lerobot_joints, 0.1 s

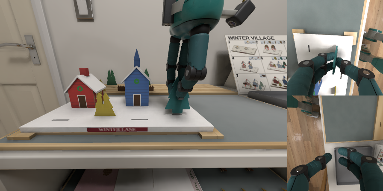R joints 128 95 -70 115 116 -104 41, 422 -299 214, 0 1 -100, 98 20 0, 13, tips 0 -15 145, 12 14 147, -12 14 147. L joints 129 41 -79 120 -82 87 -61, 370 -13 78, 9 3 -100, -97 -20 -10, 0, tips 0 7 144, 12 -6 146, -12 -6 146. Torso joints 355. Base. Head 11 17. Camera 183 19 121, 94 19 -29, 20 -98 0
{"right_j1.pos": 128.0, "right_j2.pos": 95.4, "right_j3.pos": -69.5, "right_j4.pos": 114.8, "right_j5.pos": 116.0, "right_j6.pos": -104.1, "right_j7.pos": 40.9, "right_grip.pos": 10, "right_thumb_x.pos": 0.0, "right_thumb_y.pos": -15.3, "right_thumb_z.pos": 145.1, "right_index_x.pos": 11.5, "right_index_y.pos": 14.3, "right_index_z.pos": 147.0, "right_middle_x.pos": -11.5, "right_middle_y.pos": 14.3, "right_middle_z.pos": 147.0, "left_j1.pos": 129.5, "left_j2.pos": 40.7, "left_j3.pos": -79.2, "left_j4.pos": 119.7, "left_j5.pos": -82.0, "left_j6.pos": 86.7, "left_j7.pos": -61.5, "left_grip.pos": 0, "left_thumb_x.pos": 0.0, "left_thumb_y.pos": 7.2, "left_thumb_z.pos": 144.4, "left_index_x.pos": 11.5, "left_index_y.pos": -6.2, "left_index_z.pos": 146.4, "left_middle_x.pos": -11.5, "left_middle_y.pos": -6.0, "left_middle_z.pos": 146.4, "t1.pos": 354.8, "forward.pos": 0.0, "left.pos": 0.0, "turn_left.pos": 0.0, "pan.pos": 11.4, "tilt.pos": 17.1}

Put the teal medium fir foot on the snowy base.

{"right_j1.pos": 128.0, "right_j2.pos": 95.4, "right_j3.pos": -69.5, "right_j4.pos": 114.8, "right_j5.pos": 116.0, "right_j6.pos": -104.1, "right_j7.pos": 40.9, "right_grip.pos": 10, "right_thumb_x.pos": 0.0, "right_thumb_y.pos": -15.4, "right_thumb_z.pos": 145.1, "right_index_x.pos": 11.5, "right_index_y.pos": 14.4, "right_index_z.pos": 147.0, "right_middle_x.pos": -11.5, "right_middle_y.pos": 14.4, "right_middle_z.pos": 147.0, "left_j1.pos": 129.2, "left_j2.pos": 40.5, "left_j3.pos": -79.6, "left_j4.pos": 119.8, "left_j5.pos": -82.7, "left_j6.pos": 86.5, "left_j7.pos": -61.4, "left_grip.pos": 0, "left_thumb_x.pos": 0.0, "left_thumb_y.pos": -18.9, "left_thumb_z.pos": 127.2, "left_index_x.pos": 11.5, "left_index_y.pos": 16.0, "left_index_z.pos": 133.7, "left_middle_x.pos": -11.5, "left_middle_y.pos": 16.1, "left_middle_z.pos": 133.7, "t1.pos": 354.8, "forward.pos": 0.1, "left.pos": 0.0, "turn_left.pos": 0.0, "pan.pos": 11.4, "tilt.pos": 17.1}
